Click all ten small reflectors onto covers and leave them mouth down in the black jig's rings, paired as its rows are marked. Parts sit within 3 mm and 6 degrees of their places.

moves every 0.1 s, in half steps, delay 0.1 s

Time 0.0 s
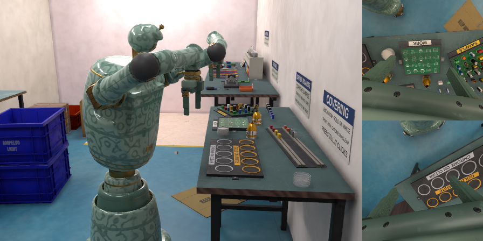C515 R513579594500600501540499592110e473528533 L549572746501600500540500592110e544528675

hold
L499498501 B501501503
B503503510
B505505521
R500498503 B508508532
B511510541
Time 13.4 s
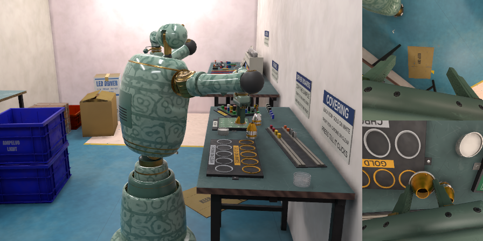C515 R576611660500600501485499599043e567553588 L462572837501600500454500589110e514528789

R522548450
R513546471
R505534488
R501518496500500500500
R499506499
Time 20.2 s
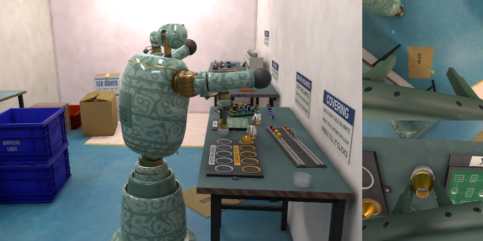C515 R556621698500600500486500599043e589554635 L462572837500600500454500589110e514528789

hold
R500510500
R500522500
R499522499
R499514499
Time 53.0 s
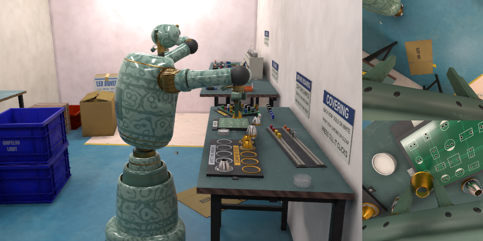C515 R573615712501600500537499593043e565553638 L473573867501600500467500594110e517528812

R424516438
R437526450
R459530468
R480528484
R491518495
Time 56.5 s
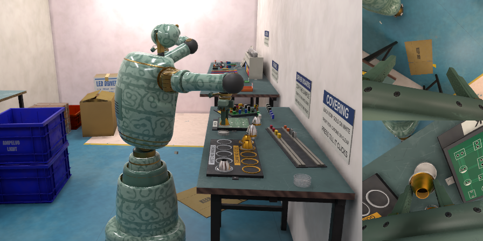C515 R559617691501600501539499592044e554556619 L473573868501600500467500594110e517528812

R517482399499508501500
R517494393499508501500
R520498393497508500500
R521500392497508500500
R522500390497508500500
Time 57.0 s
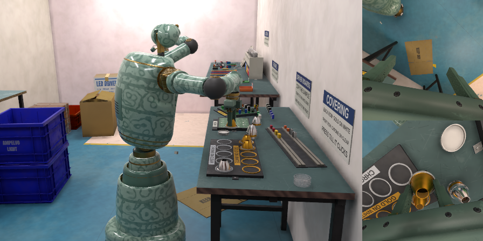C515 R564615663500600501546499589044e531559598 L473573867501600500467500594110e517528812

R521502389499508499500
R521502392499508499500
R520500390497508500500e436518481
R520502390497508500500e448516485
R522506390497508500500e459510489
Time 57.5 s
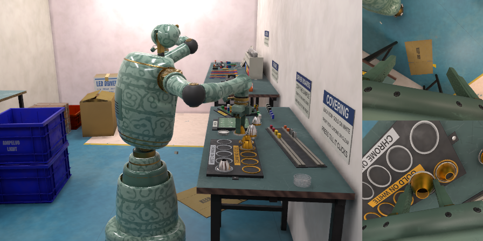C515 R570615633500600501552499585044e511563591 L473573867501600500467500594110e517529812

R521512394497508500500e470506491
R516522409497508500500e477506495
R513532427497508500500e487504496
R508536456499506499500e496502499
R503532479499506499500e499502499
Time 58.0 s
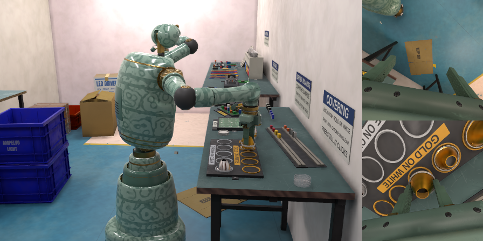C515 R575622612500600500558500581044e506565590 L473572867501600500467500594110e517528812

R500518492e501502499
R500506497500502500500e501502499
R500500500e501502501
hold
R499502501
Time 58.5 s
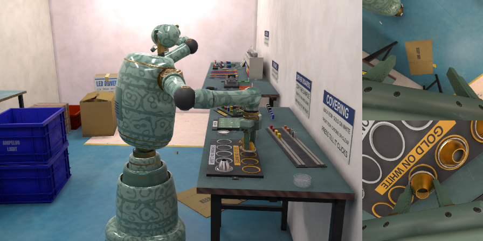C515 R575624611500600500560500580044e505565590 L473573867501600500467500594110e517528812

R497514503
R496526504
R497526503
R500520500
R500510500
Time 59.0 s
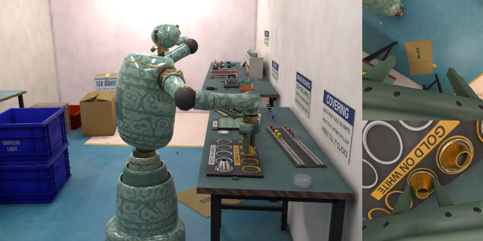C515 R574630611500600500560500580044e506565590 L473573867501600500467500594110e517528812

R500504500500500500513
hold
hold
hold
R497496500
R497486500
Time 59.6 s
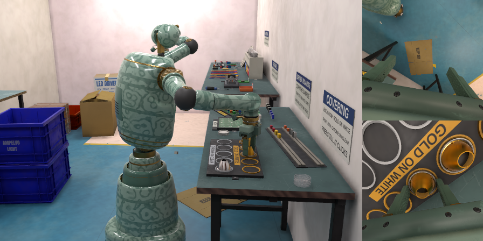C515 R574630611500600500560500580057e506565590 L473573867501600500467500594110e517528812

R500474500
R500462500
R502454504
R507452522500498500500
R515452549500496500500
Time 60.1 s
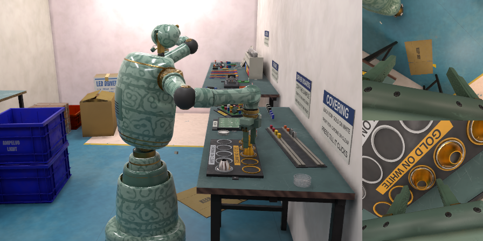C515 R575620613500600500559500580057e506564590 L473572867501600500467500594110e517528812

R522464577500494500500
R527480595500494500500
R527492604500496500500
R527496604500496500500
R527500604500494500500
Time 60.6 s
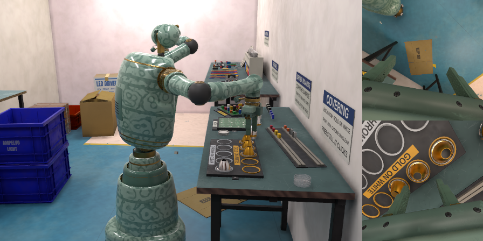C515 R582615639500600499556501583057e524560595 L473573867501600500467500594110e517529812

R528500602501494499500e581480542
R528500602501494499500e578474548
R530498604501494499500e577480555
R528498602
R528498602503496500500
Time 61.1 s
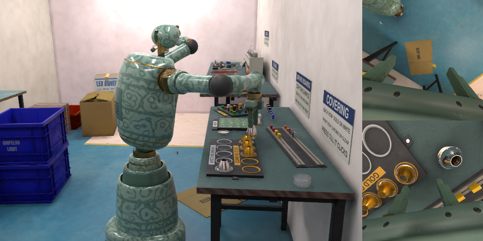C515 R589615667500600499551501586057e546556610 L473573867500600500467500594110e517529812

R528498605503494500500
R528500602500494500500
R530500604501494499500
R530500604501494499500
R530500604501494499500
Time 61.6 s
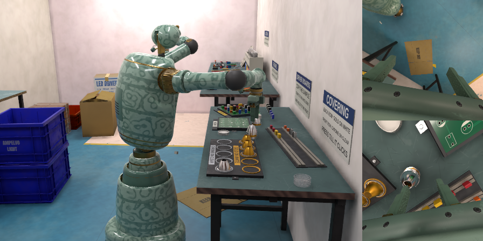C515 R597615696499600500547501588057e563554633 L473573867501600500467500594110e517529812

R530500604501494499500
R530500601501496499500
R531498602500496497500
R531500602500494497500
R531504602501494499500
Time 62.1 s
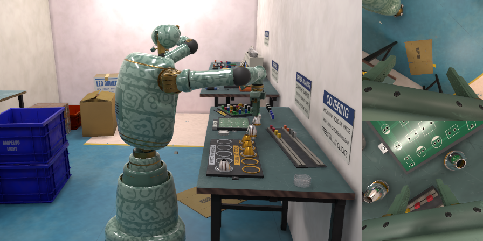C515 R605615725499600499542501591057e570554662 L473573867501600500467500594110e517529812

R526512590501494499500
R521518571501494499500
R516524545501494499500
R511526521
R505516507500498497500
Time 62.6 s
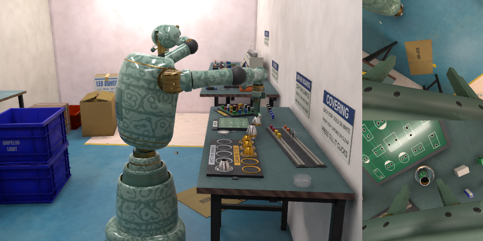C515 R609620742499600500538501593057e569558682 L473573868501600500467500594110e517529812

hold
hold
R501498499
hold
R499500499
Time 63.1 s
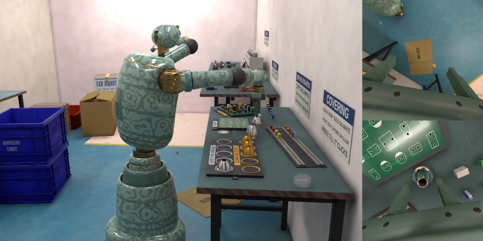C515 R610621742500600500537500593057e569559683 L473573867501600500467500594110e517529812

R499510499
R500522500
R500532500
R500536500
R499528499
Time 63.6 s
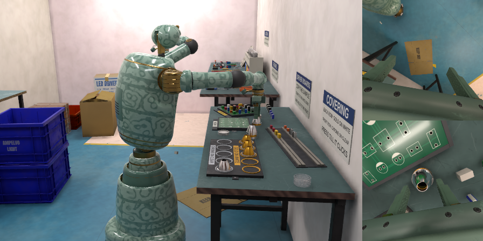C515 R610628742500600499537501593057e569563683 L473573867501600500467500594110e517529812

R499516499
R499508499
hold
R500500500
R500498500501500499481
hold
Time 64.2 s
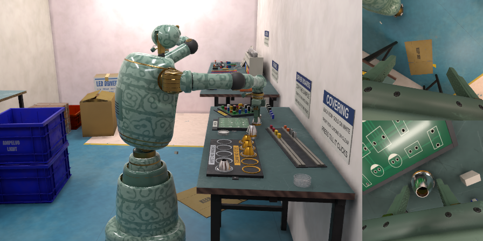C515 R610630742500600500537500593057e569564683 L473573867501600500467500594110e517529812

hold
hold
hold
R499486499500500500494
R499468499
R500446500
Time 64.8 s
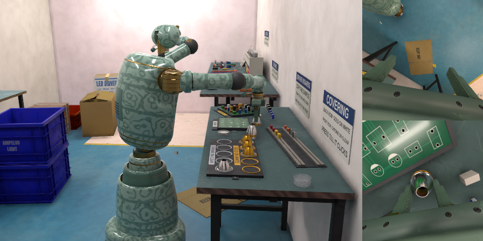C515 R610628742501600500537500593042e569562682 L473573867501600500467500594110e517529812

R500430500
R499428499
R499434499
R500448500
R500464500
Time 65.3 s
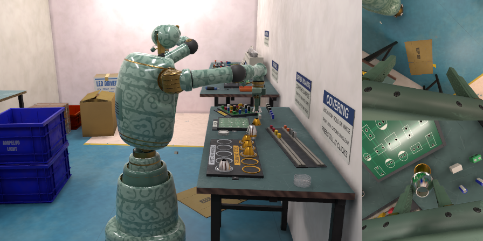C515 R610611742501600500537500593042e569552682 L473573867501600500467500594110e517529812

R499482499
hold
hold
hold
B499498500
B496492500
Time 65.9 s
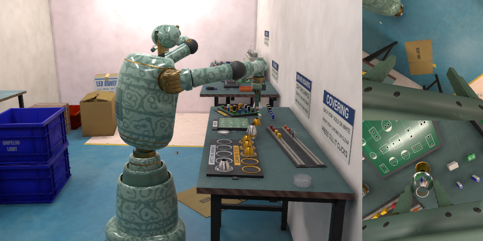C515 R610608742500600500537500593042e569551682 L473573867501600500467500594110e517529812

R499498499 B491484500
B486476500
B482469500
B478463500
B475457501
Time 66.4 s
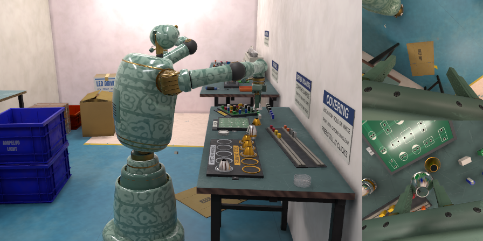C515 R607608729500600500537500593042e565551666 L470573854501600500467500594110e514529796

B473454501
B472452500
B471451500
B472452500
B473454500
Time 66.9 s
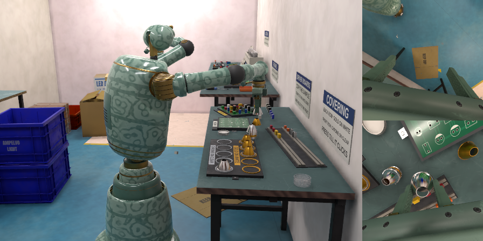C515 R601608699500600500537500593042e560551636 L464573824501600500467500594110e508529766

B476458500
B478462501
B482469501
B486477500
B491484500
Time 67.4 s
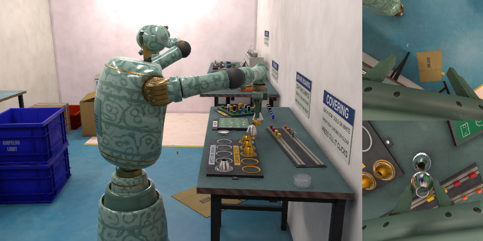C515 R596608676500600500537500593042e555551615 L459572801501600500467500594110e504529745

B496492500
hold
hold
hold
hold
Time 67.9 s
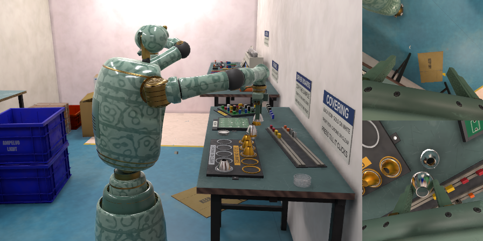C515 R596608673500600500537500593042e555551613 L459573798501600500467500594110e503529742

hold
hold
R499500483500504500500
R503500462500506500500
R506500437500510500500
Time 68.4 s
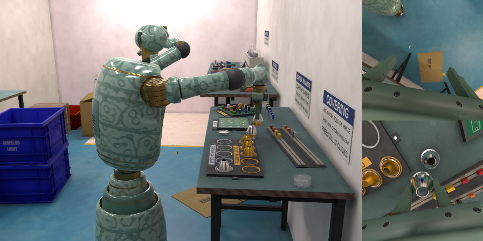C515 R596608670501600500539500592042e556550609 L459573798501600500467500594110e503529742

R507500419500512500500
R507502403500514500500
R508502394500514503500
R508502391500514503500
R508502391499516501500
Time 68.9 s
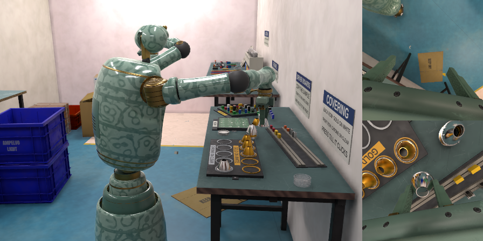C515 R599608646500600501549499587042e556550585 L459573798501600500467500594110e503529742

R508502391497516500500
R510502392500514500500
R510502392500514500500
R510502392499514501500
R508502394499514501500
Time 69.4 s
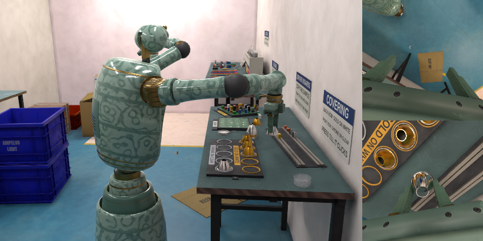C515 R602609616500600500561499579042e549551564 L459573798501600500467500594110e503529742

R508500394500514500500
R510500389500514500500
R510502389499514499500
R508502394497514500500
R510502392499514501500
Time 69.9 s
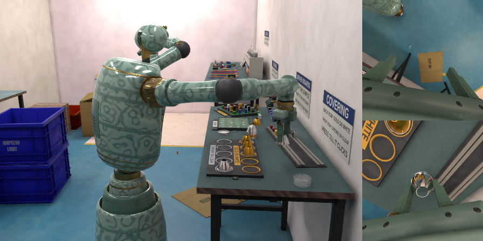C515 R605610586500600500571499570042e541552550 L459573798501600500467500594110e503529742

R511502393500514500500
R511502391499514499500
R508508394499514499500
R509514396500514500500
R508526412499514501500
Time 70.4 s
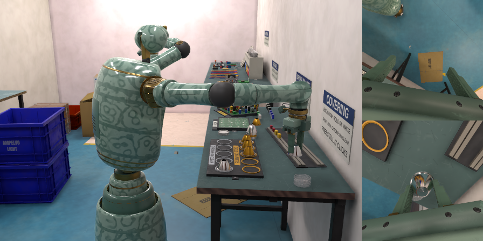C515 R608612557500600501580500560042e536554544 L459573798501600500467500594110e503529742

R507536433497514500500
R504536463499512499500
R502530483499508499500
R500516494
hold
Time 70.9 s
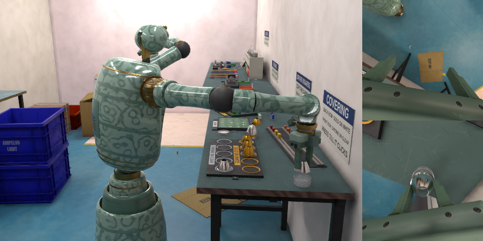C515 R609621544500600500586500551042e537558545 L459573798501600500467500594110e503529742

hold
hold
R500512500
R501524499
R501522499
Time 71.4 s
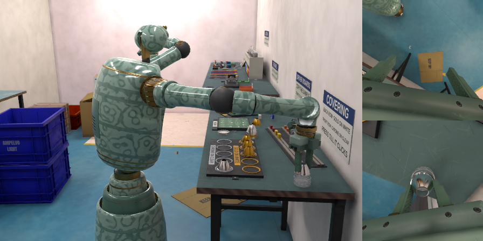C515 R610623544500600500586500551042e538559545 L459573798501600500467500594110e503529742

R500514500
R499508501
R497506500
R499506499
hold
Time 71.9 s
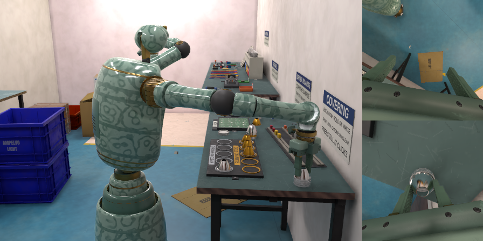C515 R610627544500600500586500551042e538560546 L459573798501600500467500594110e503529742

R500504500
R500506500
R500510500
R499516499
R499520499
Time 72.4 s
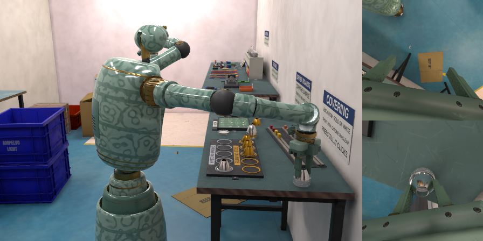C515 R610627544500600500586500551042e538561546 L459573798501600500467500594110e504529742

R499526499
R499530499
R500532497
hold
R500532497
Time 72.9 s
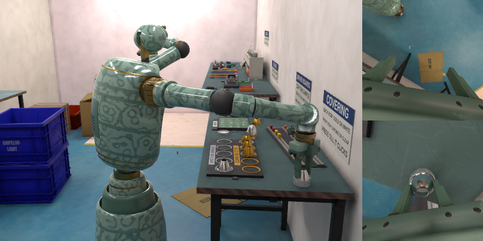C515 R610627544501600500586499551043e539561546 L458573798501600500467500594110e504529742

hold
hold
hold
R500506497
R499480501
R490450520500498500500
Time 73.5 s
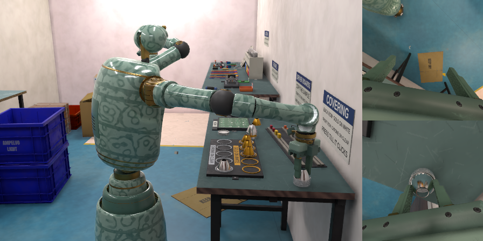C515 R610627544500600500586500551043e538561546 L459573798500600500467500594110e503529743

R475430545500496500500
R462444571500494500500
R456472590501494501500
R453488598501494501500
R449494600501496501500
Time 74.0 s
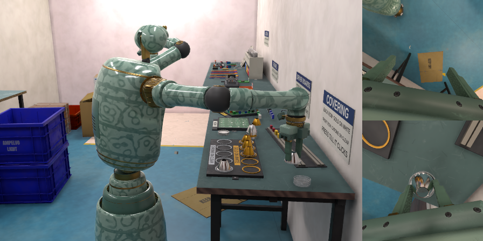C515 R601615561501600499583500555043e532556539 L459572798501600500467500594110e503529742

R446498603501496501500
R449500603501494501500
R450500601501494501500
R450500601503494500500
R448500604503494500500e525488526
